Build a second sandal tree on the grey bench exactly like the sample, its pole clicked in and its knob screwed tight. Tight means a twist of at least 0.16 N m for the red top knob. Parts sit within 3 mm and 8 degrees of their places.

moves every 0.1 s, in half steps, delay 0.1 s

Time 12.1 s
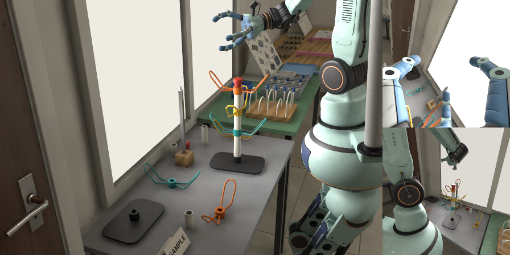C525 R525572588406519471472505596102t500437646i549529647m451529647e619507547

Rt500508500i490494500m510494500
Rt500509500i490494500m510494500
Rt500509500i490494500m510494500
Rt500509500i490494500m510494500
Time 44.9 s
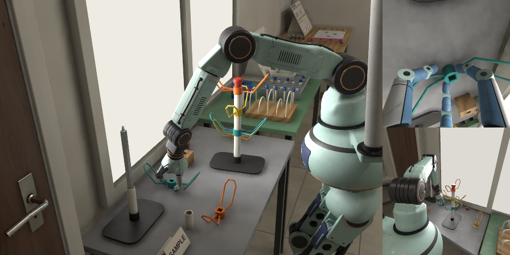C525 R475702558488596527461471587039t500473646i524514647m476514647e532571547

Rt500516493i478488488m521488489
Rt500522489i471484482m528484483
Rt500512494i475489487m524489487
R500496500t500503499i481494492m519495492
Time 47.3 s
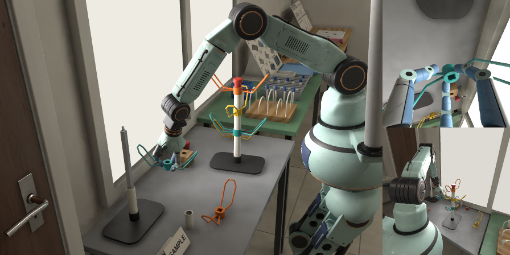C525 R473676553484596523445472579036t500475647i523513647m477513647e540554547

R489398479501468497500m506499498
R491400477499468498500i493499498
R490398476499466498500
R488398477500466500500m506499498
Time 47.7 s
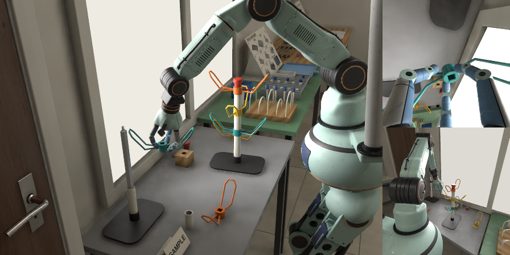C525 R471654548480596519427473563036t500475647i523513647m477513647e549541547

R484398477500466500500i492499498m507499498
R482400478499466498500
R479402478497466499500
R475404478498466501500
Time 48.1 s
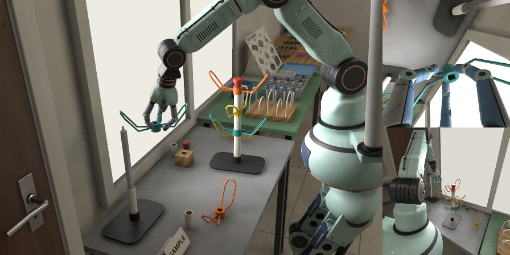C525 R467631543476596512413473542035t500475647i523513647m477512647e558532547

R468408475500466500500i492499497
R463412471499466498500i491499497m508499498
R461426468497464499500
R461438463498464501500
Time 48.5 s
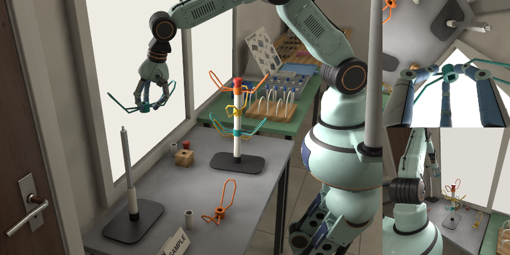C525 R460611537474596505405474518035t500475647i523513647m477512647e560530547

R461454456500464500500
R464470449501464497500
R467488447500466496500i491498497m509499497
R474504446500466496500
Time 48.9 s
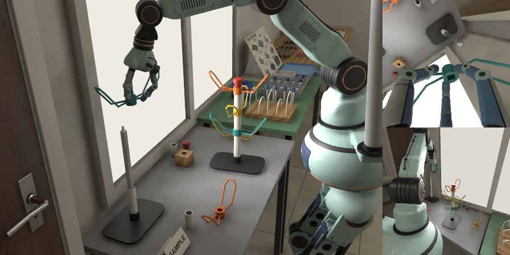C525 R452602526475597497404475491035t500475647i522513647m477513647e554536544

R479518447501466497500
R484528451501470497500m510499497
R489528462502476496500i490498497
R493524474502484496500
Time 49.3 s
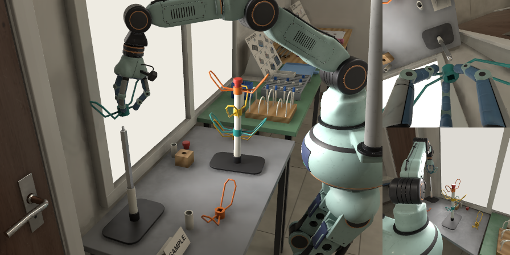C525 R448607515480598493408479468035t500475647i523513647m477512647e546546540

R497512488
R499504498498498501500
hold
R500500500500500500500m511499497
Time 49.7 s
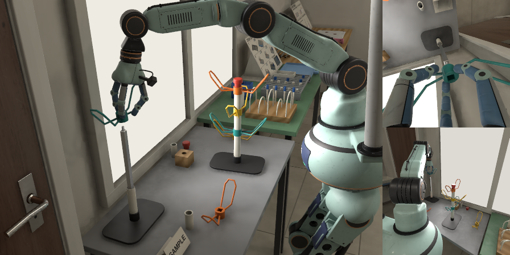C525 R447609513481598492409479463035t500475647i522513647m477512647e544551538

Ri489498497
hold
hold
R500508500499498503500
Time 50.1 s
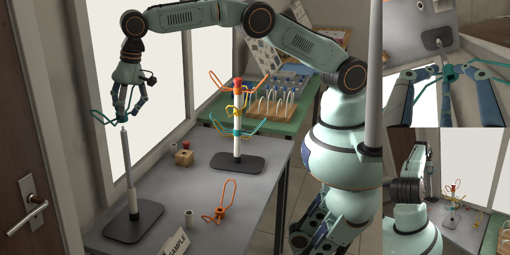C525 R447609513481598492409480463035t500475647i522513647m477512647e544551538

R499520498499498506500
R501524497499498506500m512500496
R501524497499498506500
R499524498
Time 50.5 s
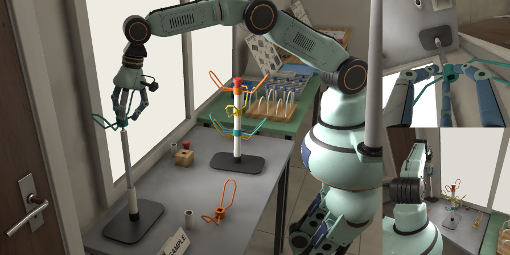C525 R447613512478597491411476462035t500475647i523513647m478513647e545548538

R500522500i488498496m512499496
R500524500
R500524500499500503500
R500526500495500510500
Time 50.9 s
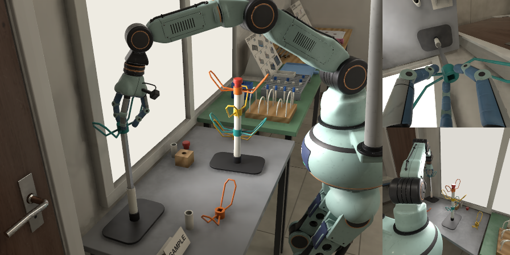C525 R447619512477597491411475462035t500475647i523513647m478513647e545548538

R503528501491500520500
R503534501488500526500i487499495m512499496
R503542501487500529500
R503552501490500525500
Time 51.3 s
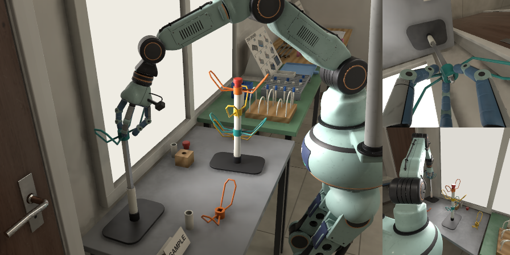C525 R447626512462591484416459464035t500475647i522512647m477512647e550541540

R503560501494500520500
R500570500m513500496
R500582500498500504500
R500586500
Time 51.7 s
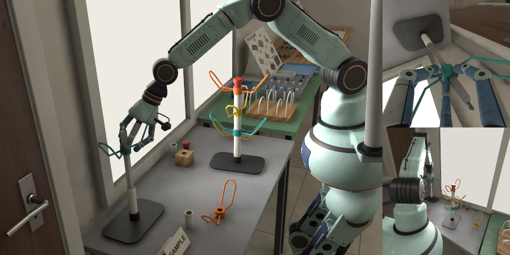C525 R447640512452586481422448466035t500475647i522512646m477512647e550540541

R500586500m514500496
R500586500i488500496
R500582500
R499566498i487500496
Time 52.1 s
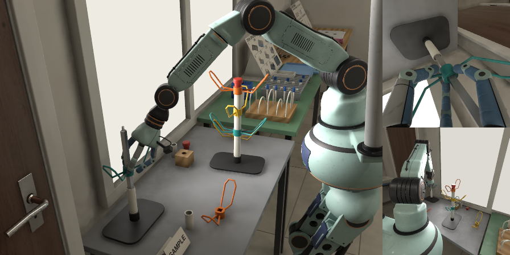C525 R447659512452585480422448466035t500475647i522512646m478513647e544549540

R500552500i487500496
R500534500
R500524500t500494500i492503497m508502497
Rt500491500i496505498m505504497
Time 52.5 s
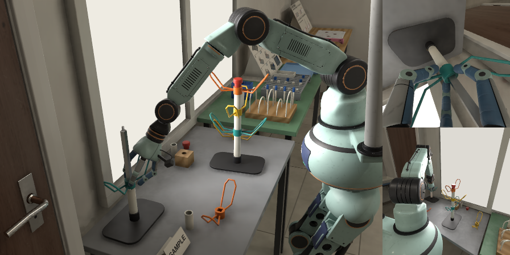C525 R447669512452585480422448466035t500475647i522513646m478513647e540556539

R500504500i497506498m504504497
Ri499505498m502504498
R499500498i500503499m501503499
Ri500502499m500503499
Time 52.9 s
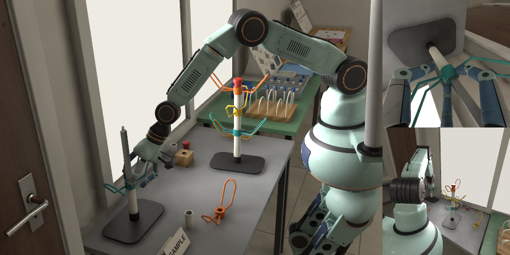C525 R447670513452585480422448466045t500466647i523518645m477517645e539557539

Ri501502500m499502500
Ri504499501m499501500
Ri506498502m498501501
Rm496499502
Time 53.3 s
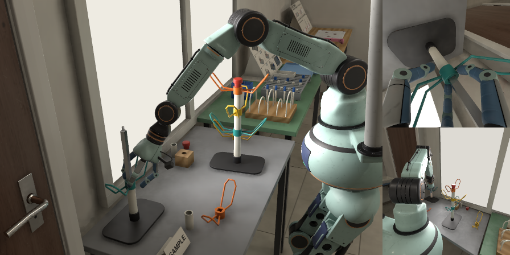C525 R447670512452585480422448466048t500466647i525519645m476519645e539557539

Ri503499501m495498502
R504498502t500501500i500499500m497497501
R520484509t500507498i493495498m506494498
R539470514t500501500i499499500m501499500
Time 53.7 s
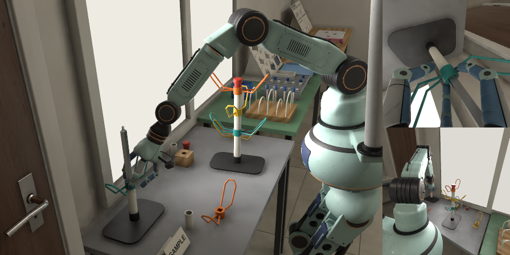C525 R448669513452585480422448466051t500467647i529517646m471517647e540557539

R553460514t500508498i491494497m510494497
R564460508501496497500t500499501i502501501m498501501
R573468488501484494500t500498501
R578482473503472493500
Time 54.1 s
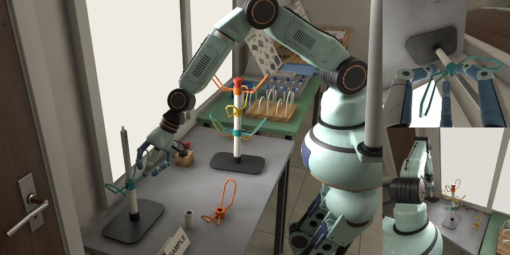C525 R460661514453586479422448464040t500471646i524514645m476514646e547545541

R565500476503466493500
R550514486500462493500
R536524494497462495500
R531530500496462498500
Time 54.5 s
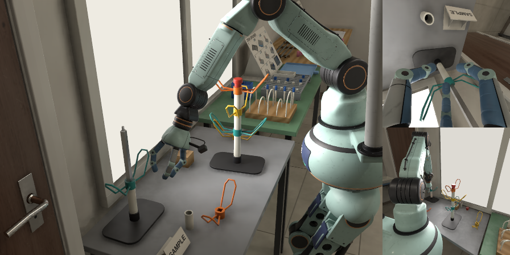C525 R474661510463588469432452445047t500468647i527516646m473515647e551539542

R528536504494462499500
R528540506494462501500
R527544509492462503500
R525546510490462504500
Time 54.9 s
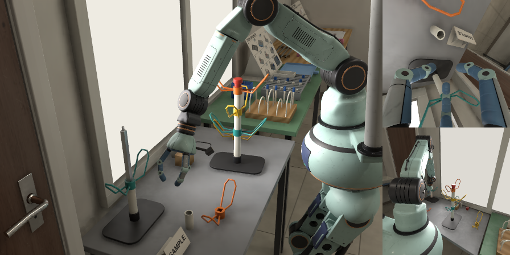C525 R480669510474586456450449430047t500468647i527516646m473515647e547544546

R525548510491464505500
R527552509490464506500
R529554505488466507500
R530554503488468507500
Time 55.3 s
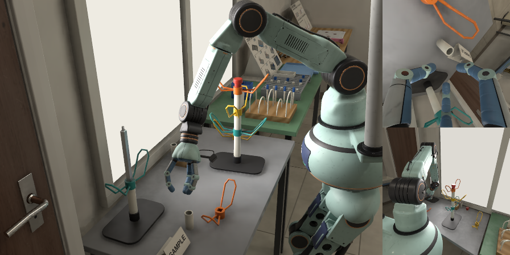C525 R486680512484581444473442423047t500468647i527516646m473515647e541553550

R525544499490474506500
R520534497493480504500
R511518498497490502500
hold
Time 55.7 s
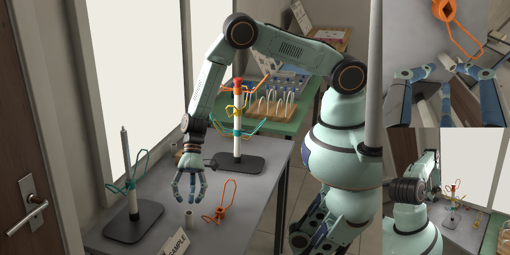C525 R491689511491577436489436424047t500468647i527516646m473515647e536562553

R500500500500500500500
hold
hold
R500514488
R498526478
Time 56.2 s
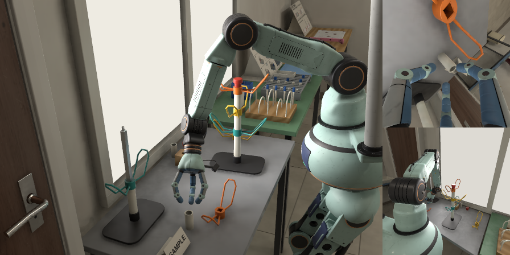C525 R491689511491577436490436424047t500468647i527516646m473515647e535563553

R498530473
R497528476
R497526480
R498520482
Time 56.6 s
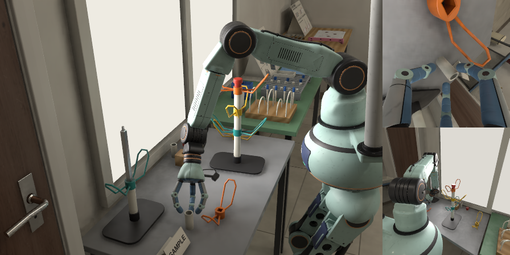C525 R491696506492577436489436424047t500468647i527516646m473515647e533568550

R498512489
hold
R500500500
Rt500506500i495497500m504498500
Ri491495500
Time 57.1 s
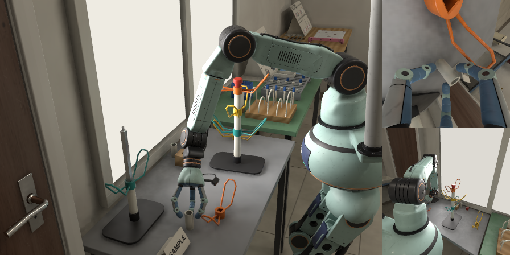C525 R491698504491577436490436424047t500468647i527516646m473515647e532571548

Rt500506500i496498500m505498500
Rt500506500i496497500m505497500
Ri497498500m504497500
Rt500504498i495497498m505497498
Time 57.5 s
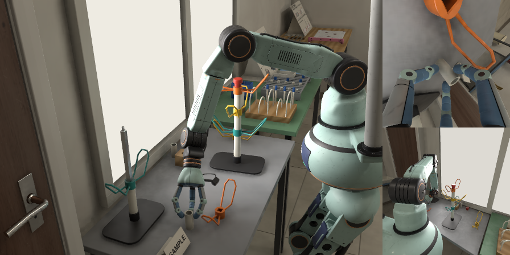C525 R491698504491577436489436424033t500476647i521512647m478513647e532571548

R500498500t500510495i486492493m513492493
R500482500t500499500i499500500m502499500
R500464500t500497502m502501501
R500458500t500499501i495500499m505500499
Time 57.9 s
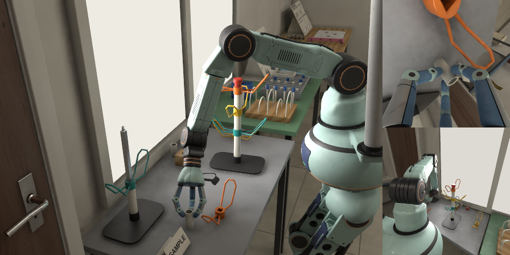C525 R491696504491577436489436424023t500483644i519508645m480509646e533569548

R500466500t500499501i499501500m502501500
R500480500
Rt500498501i498502500m502501500
hold
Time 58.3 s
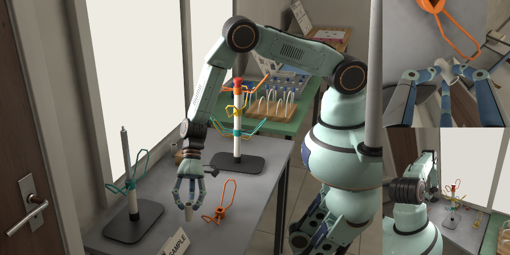C525 R491689504491577436489436424028t500480646i520510647m480511647e535563548

Rm503500499
hold
Ri497500499m504500499
R498496501
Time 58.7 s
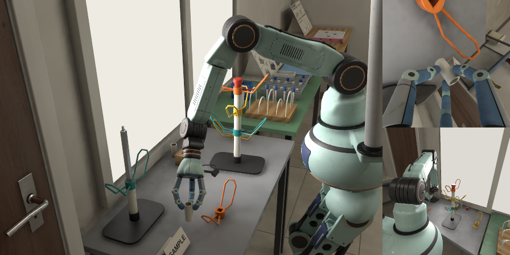C525 R491689504491577436489436424029t500479647i520512647m480511647e535563548

R493478504500504500500m504499499
R485454509502510499500i496499499
R478430514502514499500m504499499
R475414513502518499500
